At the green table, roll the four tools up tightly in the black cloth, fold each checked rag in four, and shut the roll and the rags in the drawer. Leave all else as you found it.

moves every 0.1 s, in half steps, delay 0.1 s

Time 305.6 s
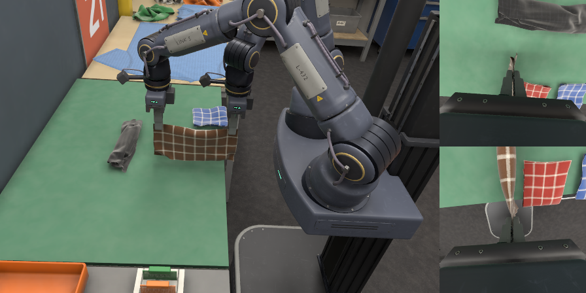C537 R519644453500600503500497600003e550525490 L467644453500600503499497600003e527546420

R505538490534500501500 L503538488534500499500
R503536486530500501500 L505536486532500501500
R503534484526500500500 L504532482526500502500
R504532480522500500500 L502530478522500500500
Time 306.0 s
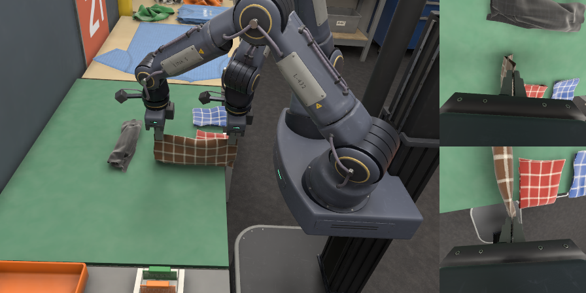C537 R519651450500597525500475597003e545530471 L467651450500597524499476597003e522546408

R504530476518500500500 L502528476520500500500
R502530474518500500500 L502528476520500500500e478514450
R502530474518500500500 L502528474520500500500
R502528474518498500500 L502528474518500500500
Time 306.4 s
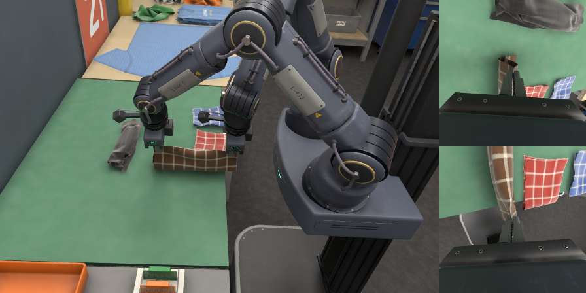C537 R519658445500593538500462593003e542536457 L467657445500593537500463593003e518549398

R502526472516498501500 L501528470518500500500
R501526470516500501500 L503526470516500501500
R503526470514500501500 L503524468514500501500
R503524470514500501500 L501522470514500501500
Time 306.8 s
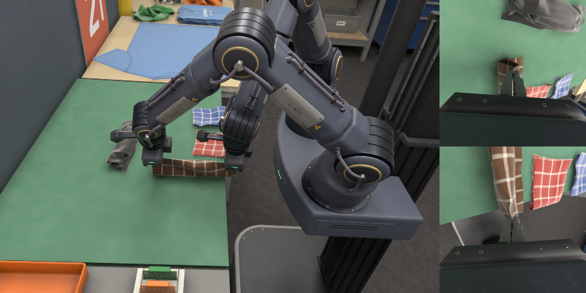C537 R519663439500588548500452588003e541544445 L467663439500588548500452588003e514553386

R503522468512500501500 L501524468514500499500
R501522466512500501500 L501522468514500499500
R501520468512500499500 L501520468514500501500
R501518468512500499500 L503518466512500501500
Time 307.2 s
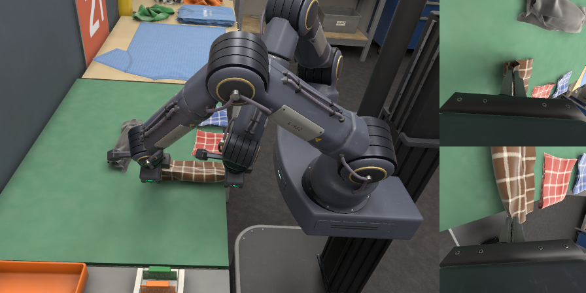C537 R520668432500583556500444583003e541553435 L467668432500583556500444583003e511559374

R501514464508500501500 L503514464508500501500
R503514462506500501500 L503512462506500499500
R503512462504500500500 L503510460504500500500
R503510464504500500500 L501510462504500500500
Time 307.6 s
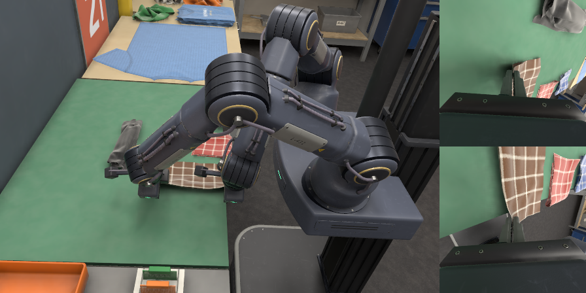C537 R520671424500580560500440580003e542561429 L467671424500580560499440580003e511563366

R502504476 L500504478
L501502492
hold
hold
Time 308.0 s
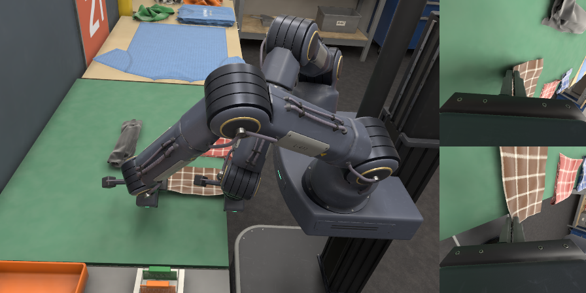C537 R520672421500579561500439579003e542563427 L467672421500579561499439579003e512564363

L502498502
R500500502500500500514 L502498502500500500514
hold
hold
R502498502
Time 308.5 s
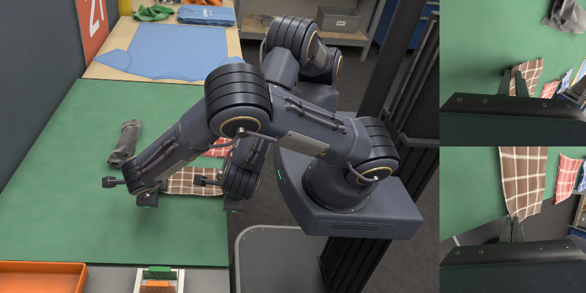C537 R520672421500579561500439579016e542563427 L467672421500579561499439579017e512564363

hold
hold
hold
hold
R502490496 L502492496
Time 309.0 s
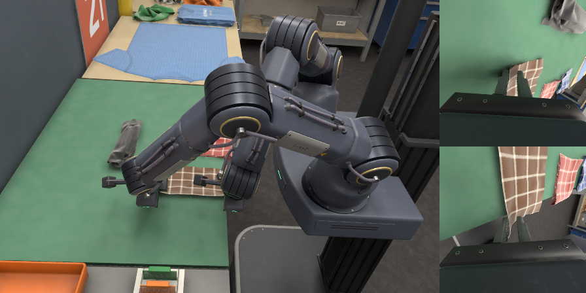C537 R520672421500579561500439579017e542563427 L467672421500579561499439579017e512564363

R500470482 L503474484
R502450472496500500500 L504456474496500500500
R502440474484500499500e501452534 L502446474488500501500
R501440484472498500500e497432556 L502446482478500500500
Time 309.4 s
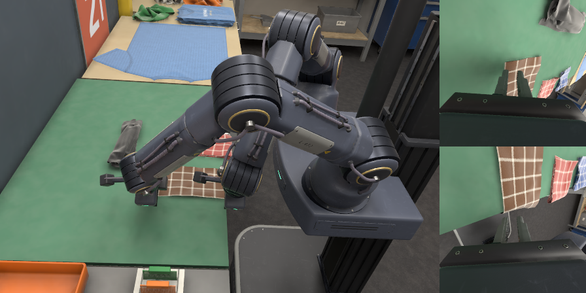C537 R520664416500582558500442582017e543558430 L467665416500581559500441581017e516558363

R498444496466498501500 L503446488470500501500
R493454511468494501500 L503450492470502503500
R486466525474482502500 L503458492475508508500
R481478540480470506500 L505470494481516512500
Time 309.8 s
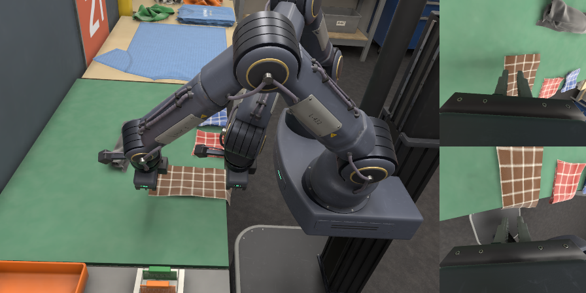C537 R518654418497592538495461592017e543544444 L468655414499591542502458591017e522546373

R478486548483466509500 L508478495487522517500
R476490552485466509500 L506484498490526519500
R474492554485466507500 L508488495490526519500
R474494554485466507500 L506488498490526519500
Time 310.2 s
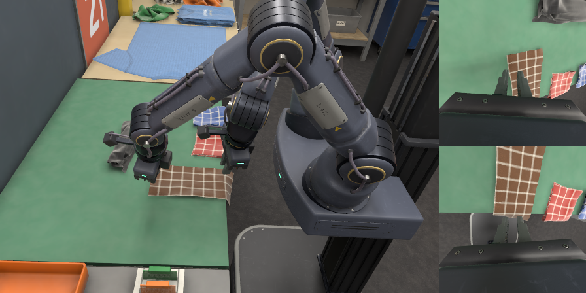C537 R513652428483595525474471592017e545535457 L469652412493593535523467592017e526542374

R474492554483468509500 L508488497490526521500
R476492554483466509500 L508488497490526521500
R476492554485466509500 L508490497490526521500
R478492552485468509500 L508490497492526519500
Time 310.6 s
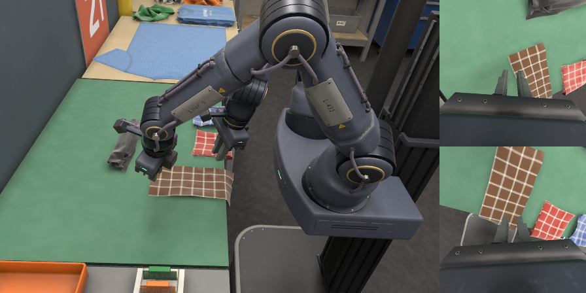C537 R508651438473596508454480586017e547529470 L470650412486594530543478588017e530538374

R476492552485468509500 L508488497492526519500
R478492552483466507500 L508488495490524521500
R480492552483466507500 L508488497490526521500
R480490552485468509500 L506488498490526519500
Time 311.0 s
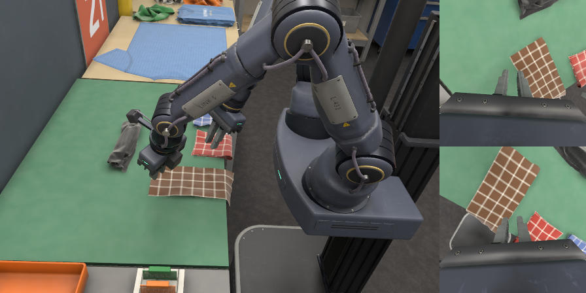C537 R503650449468594490436487575017e547526484 L471647411478594527561491579017e534536373

R478490552485466509500 L506488496490526519500
R480492548485468507500 L506490498492524519500
R484494544487474507500 L506490499493520517500
R487494535489478507500e494522597 L506492499493516515500
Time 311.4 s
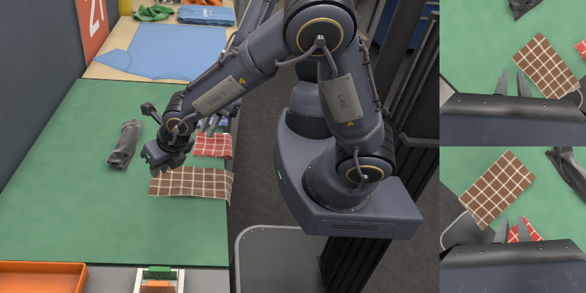C537 R499648459467590473421490561017e546528504 L472646410470592526574505568017e537534372

R490492529490480505500e496526593 L506492498495514510500
R494494521e497520562 L504496498497510506500
R497498508498496502500e498508524
R500500500e498504502
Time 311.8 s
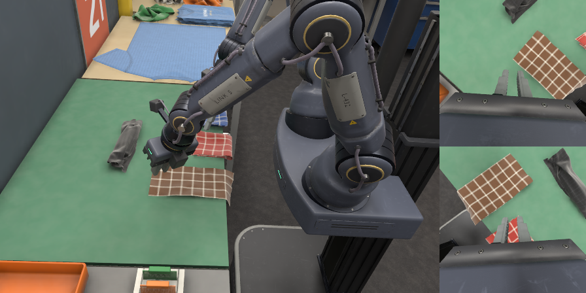C537 R497647463468588466416490554017e546531516 L473645410467591526578511562017e539533371

Re498502500 L502498500
hold
hold
hold
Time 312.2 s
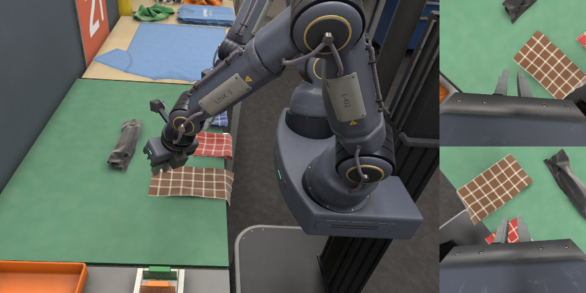C537 R497647463468588466416490554017e546531517 L473645410467591526578510562017e539533371

hold
hold
L502500498
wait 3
B496500500
B485502500
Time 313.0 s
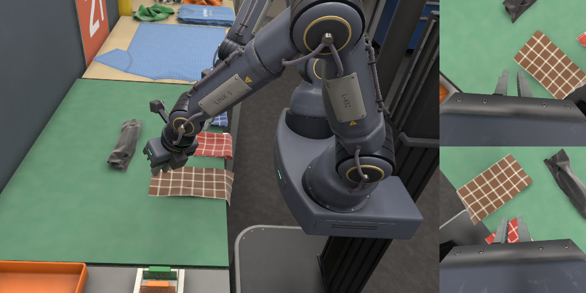C537 R497647463468588466416490554017e546531516 L473645410467591526578510562017e539533371

B470505501
B455508502
B446509503
B442510502
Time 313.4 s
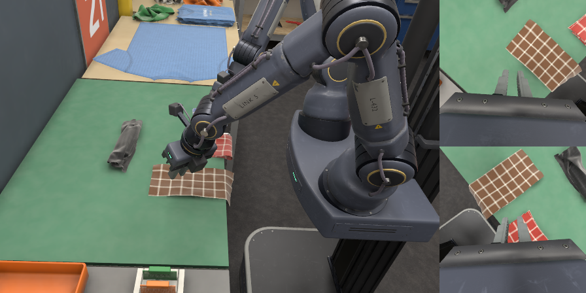C537 R513647460468588466416490553017e562531514 L489645407467591526577510562017e556533368

B445509502
B453508502
B464506502
B480503501
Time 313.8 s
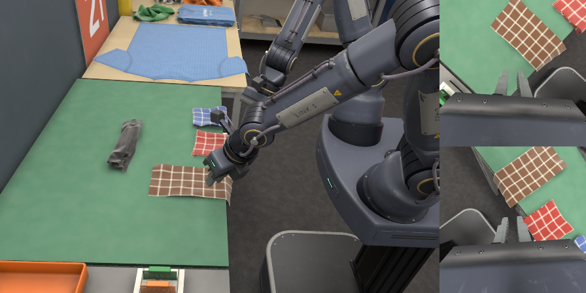C537 R533647456468588466416490553017e581531510 L509645403467591525577510563017e575533365

hold
hold
hold
hold
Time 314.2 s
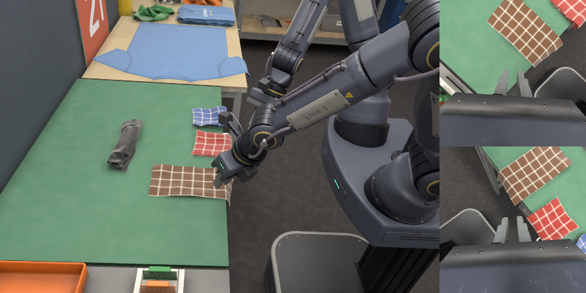C537 R534647456468588466416490553017e582531510 L510645403467591525577510563017e577533365

hold
hold
Le500496518
Le500492528
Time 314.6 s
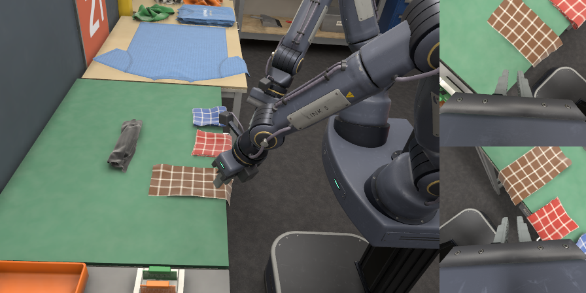C537 R534647456468588466416490553017e583531510 L511645402467591525577510563017e577533366

Le501492530
Le500494528
R500502498500498504540 L504502502498502502540
R498506496503496510540 L506506505497506508540
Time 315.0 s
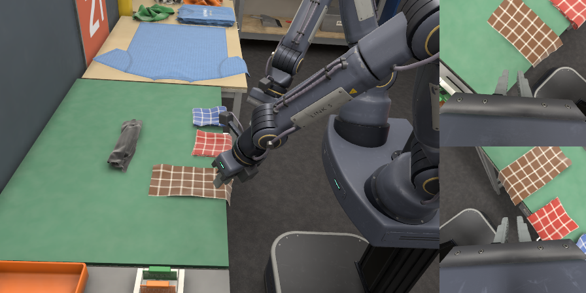C537 R534647456467588465415489552017e582531509 L511645403467591525577511563017e578531371

R497512492505492512540 L511510507495510514540
R497512490505490516540 L513512509495512516540
R493514493506488520533 L515514515494516521529
R489512493508488527500e498500356 L517518517492518525500
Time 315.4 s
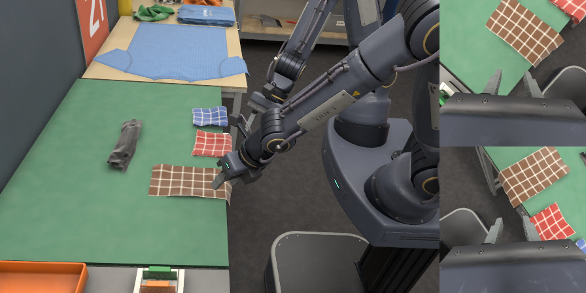C537 R533650454461585466414479546054e582527487 L513648405459588525580522555058e577532371

R485514493510486529500e492516360 L520520518490520529500
R485516491511484531500e487528369 L520520520490520529500
R485516491510486529500e479538391 L520520520490520529500e472516504
R489518491510486529500e476546400 L520520520490522529500e466522505
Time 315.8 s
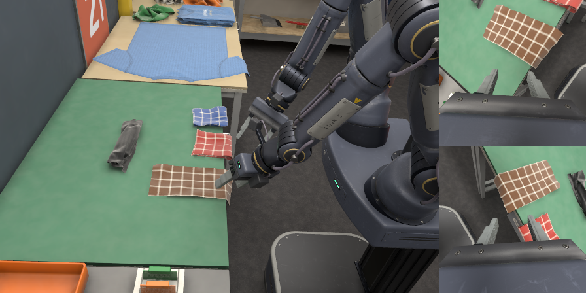C537 R530654452447578467416458535058e579532462 L516652409446580526581542541058e573534373

R489516489510484529500e474554408 L522520518490522527500
R489516491508484529500e475560418 L520518522492520527500
R489518491508484529500e473566422 L522518522492520529500
R491518489508486527500e474568432 L520518520492520529500
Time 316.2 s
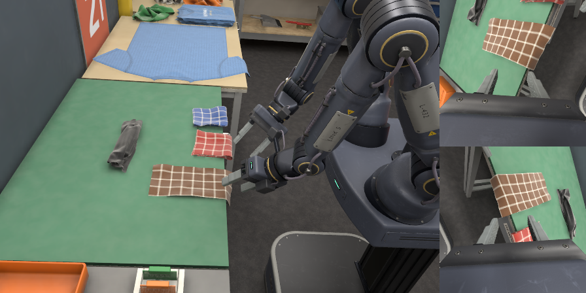C537 R527657450436569465423440522058e574544444 L520656413435570531576559527058e565540376

R491518489508486529500 L520520520490522529500
R491520489508486529500 L520522520490520529500
R495526492508488529500 L518526519490516529500
R497532492509490531500 L513532515491514531500
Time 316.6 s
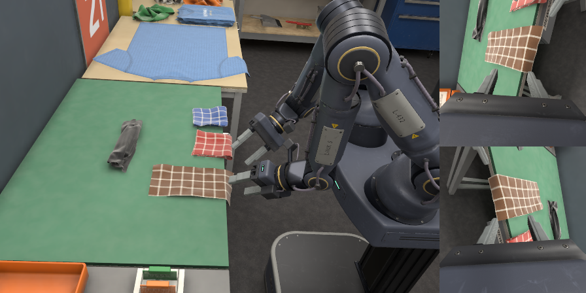C537 R525662448427557463436424510058e569560432 L524661417427558536565575512058e554551384

R499538494509494531500 L509538511491510533500
R502542496509494531500 L504544506491506535500
R506546496509494533500 L504548506491504535500
R506542498507496532500 L504544506493504533500e460630523
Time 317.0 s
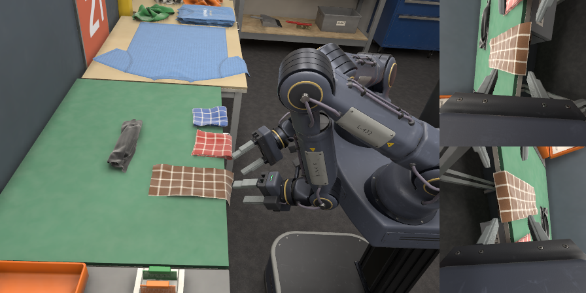C537 R525670447417542462454411502058e564583423 L525670418417542537546589503058e541575394

R506528499504498522500 L506530503494504523500e474586504
R502510500
R502500500
hold
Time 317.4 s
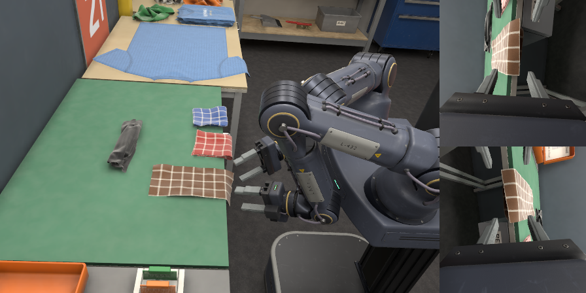C537 R526674446414534462463407500058e563593421 L526674419414535538537593500058e538586395

hold
R500500498 L498500502
R498502494 L494504502
R495504490 L492506503
R495504490 L494506501
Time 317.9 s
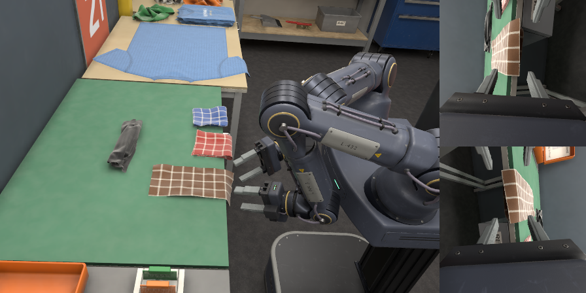C537 R525674445414534462463407500058e563593421 L525675419414535538537593500058e538586395

R497504490 L494506502500498500500
R497504490 L494506502
R495504490 L494506502
R495504490 L494506501
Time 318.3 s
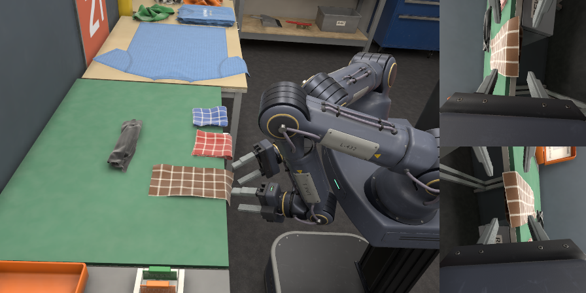C537 R524676443414534462463407500058e564592421 L523676419414535537537593500058e538587395

R497504492 L492504503e499504488
R497504492 L492502503e498504480
R495504492 L492500501
R495504490502500498500 L492500503
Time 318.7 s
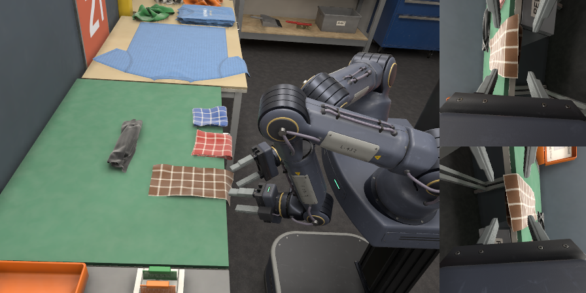C537 R523677442414534462463407500058e564592420 L522677419414535537537593500058e537587392

R493502493 L490498505
R492500497500500500500 L490498505
R490500499 L490498503
R490500499 L490500503
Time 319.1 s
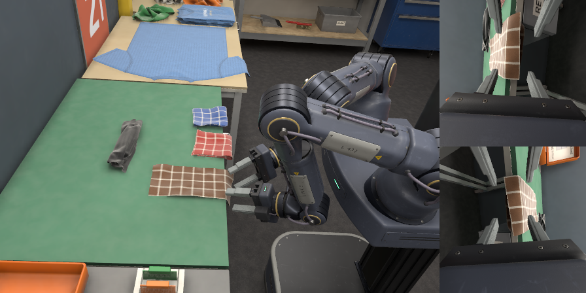C537 R521677440414535462462407500058e565591420 L519677420414535537538593500058e538586392

R490498497 L490498503
R490498499 L492498503
R490498499 L492498503
R490498499 L490500503
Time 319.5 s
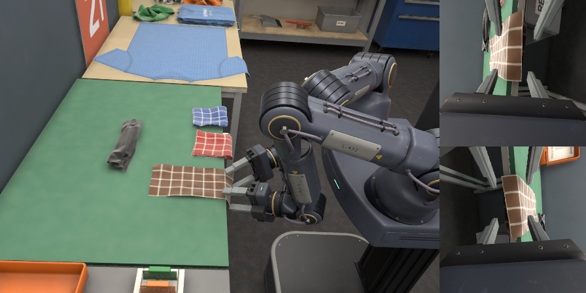C537 R519677440414535462462407500058e564590421 L517677420414535537537593500058e538585392

R490498499 L490498503
R490500499 L492496503
R490498499 L496494502
R492496499 L500490500
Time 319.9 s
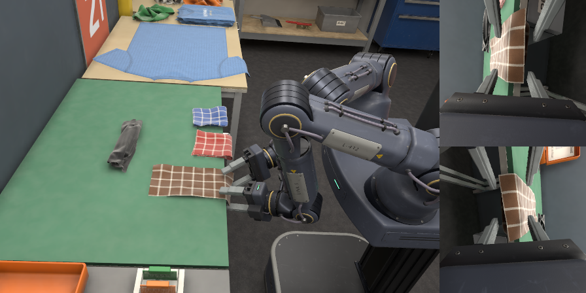C537 R516677439414535462462407500058e564590421 L515677421414535537538593500058e538584392

R496490498 L504490500
R500488500 L506490499
R506488499 L508490501
R508492501 L510492501
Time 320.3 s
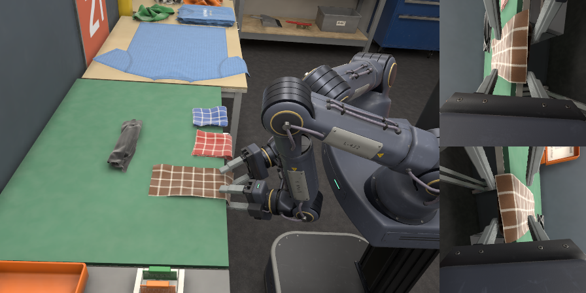C537 R515676439414535462462407500058e564588421 L516675421414535537538593500058e539582392

R510492501 L510492501
R510492501 L510492501
R512490501 L510490501
R510490499 L510492501
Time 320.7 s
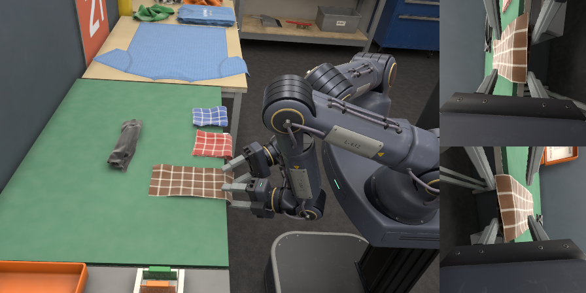C537 R517674439414535462462407500058e565586421 L517674421414535537538593500058e539581392

R510490499 L508492501
R508488501 L506490499
R508488501 L506488499
R506488501 L506488501
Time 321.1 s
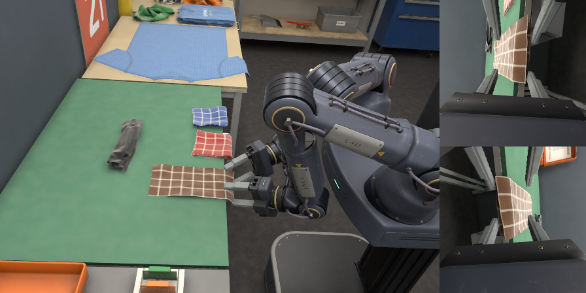C537 R519672439414535462462407500058e566585421 L519672421414535537538593500058e539580392

R506488499 L504488502
R504490502 L504490502
R504494502
hold
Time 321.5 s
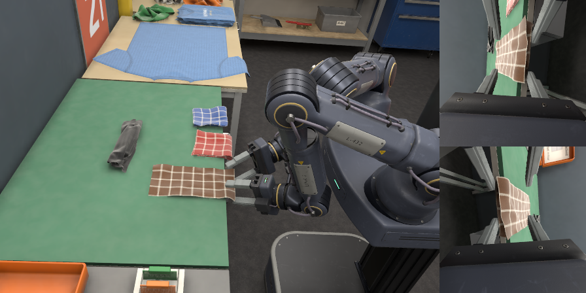C537 R520670439414535462462407500058e567583421 L520670421414535537538593500058e540578392

hold
R502498500499500510500 L502498500501500510500
R502496500500500520500 L504498500500500520500e485546489
R504498500500500524500 L506498499500500524500e484564479
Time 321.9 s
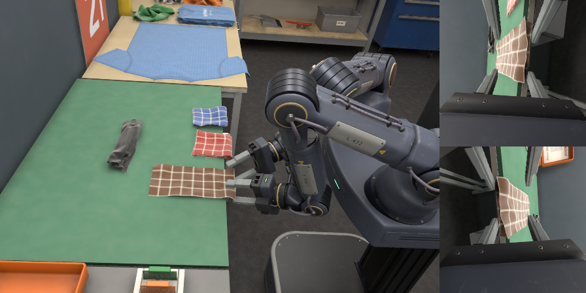C537 R520670439413531462466406500058e567587420 L520670421412531537534594500058e538583392

R504496500500500524500 L506496499500500524500
R504496500500500524500 L506496501500502524500e492556503
R504496502500500524500 L504496502500500526500e491558493
R504496502500500524500 L504496500500500524500e493552483
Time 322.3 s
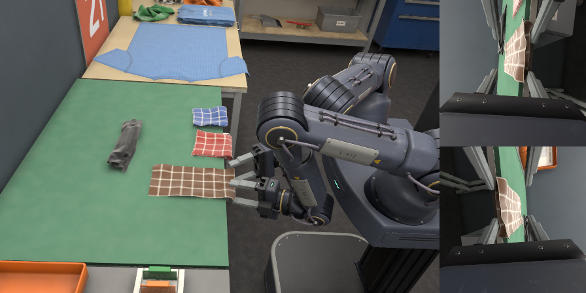C537 R520670439409517462482402500058e567596418 L520670421409516537517599500058e536594390

R502496502500500522500 L502496500500500520500
R496494500499500514500 L496494500499500514500
R490494501 L490494501
R488494499 L488494501
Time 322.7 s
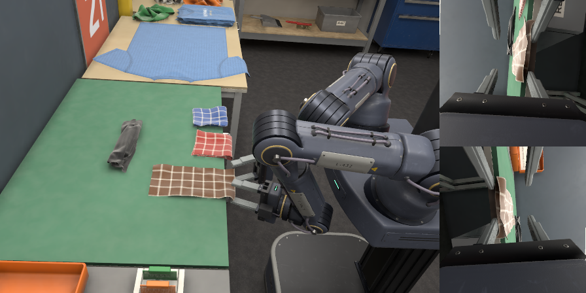C537 R520669439408505462495400500058e567601418 L520669421407504537505600500058e536599390

R488496501 L488494501
L492496501
R498498502
hold
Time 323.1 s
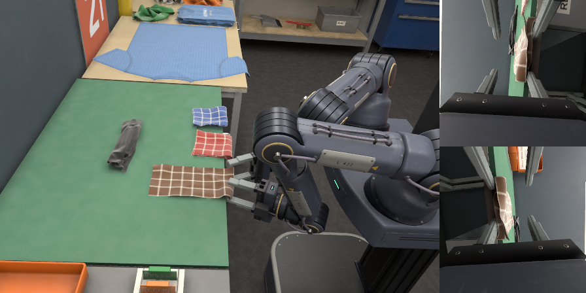C537 R518668439408505462495400500058e566600418 L518668421407504537505600500058e536597389

hold
R504504500500500500460 L506506499500500500460
R506510499500500500460 L510512499500500500460e498516494
R506514501500500500460 L512514499500500500460
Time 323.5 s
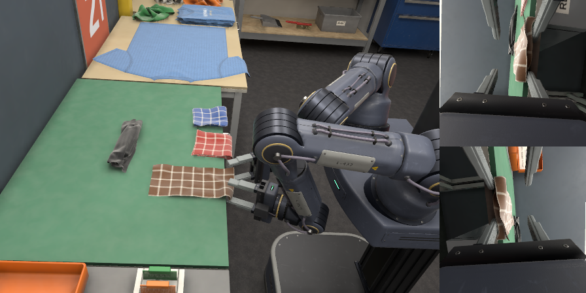C537 R518669439408505462494400500053e566601418 L518670420407505537505600500058e536599389

R506514501500500500460 L512512499
R504512502500500500462 L512510501
R504508500 L508508501500500500460
R504504500 L504504500500500500472
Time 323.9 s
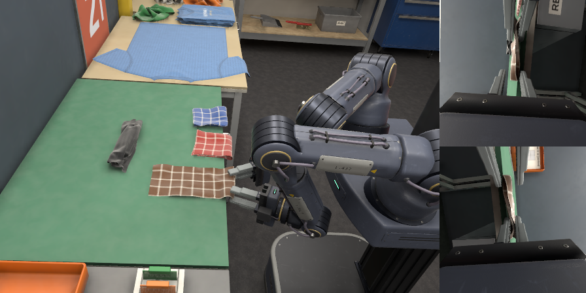C537 R519672439408505462494400500003e566604418 L520672420407505537505600500014e536603389

hold
hold
hold
hold
R504494502499500486500 L506494501501500486500
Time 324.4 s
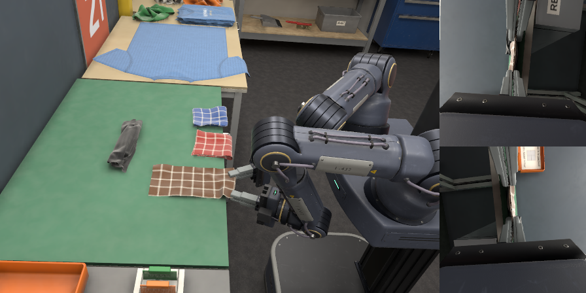C537 R519672439408505462494400500003e566604418 L520672420407505537505600500002e536603389

R508488501500500472500 L510488501501500470500
R512482501499500464500 L514482503501500462500
R512482501499498462500 L514482503499500462500
R512484501501500462500 L514482501499500464500
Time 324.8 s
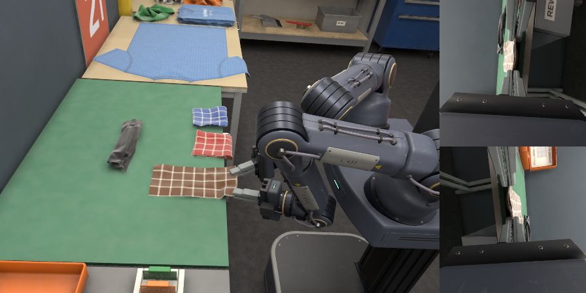C537 R521670439411525462472404500003e567589419 L523670420411526537528596500002e537588385

R514482501501500462500 L514482501501500462500
R516482499501500462500 L514484501501500462500
R516480501501500462500 L516482503501502462500
R518482500501500462500e520402543 L518480502499502462500
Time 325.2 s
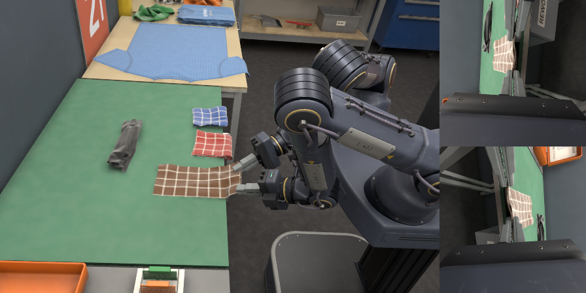C537 R523666439421548462448415500003e570569424 L525666420421548537552585501002e543568380

R522480500499500462500e520402552 L520478500499500462500
R524478502499500462500e521402564 L526478500499500462500
R528476502501500462500 L530478501501500462500
R530474501501500462500 L530476501501500462500
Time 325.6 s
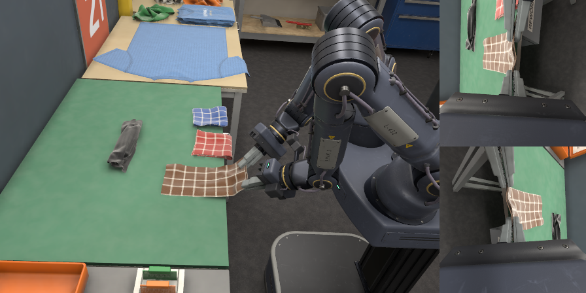C537 R528662439437567462427432500003e575549436 L530662420436567537573569501002e556549375

R534474501501500462500 L532474501501500460500
R536474501501500462500 L534474501499500460500
R536474501501498460500 L538472501499500462500
R538474501499498460500 L538474501501502462500
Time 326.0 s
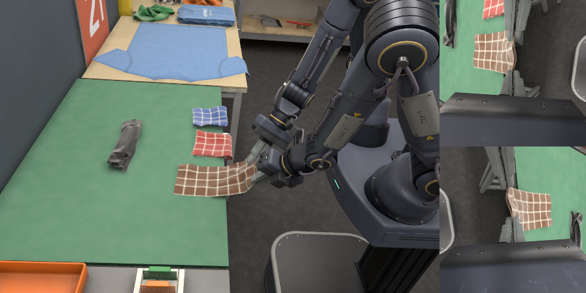C537 R535657438457582462411454500003e579533459 L536657420456582537588547501002e571536371

R534474503501500466500 L536474501501502464500
R520478504502500480500e493488613 L524482502500500476500
R508488503501500492500e494498553 L512492501499500490500
Re495502514 L504500500
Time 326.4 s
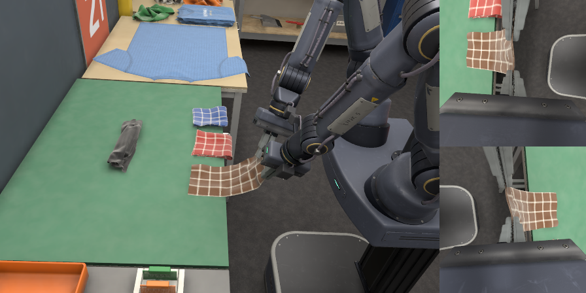C537 R539653439471588462405468500003e578529482 L541653421471588537595531501002e578531369

hold
hold
R502500500
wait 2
R496494498500500496500 L492490501500500496500
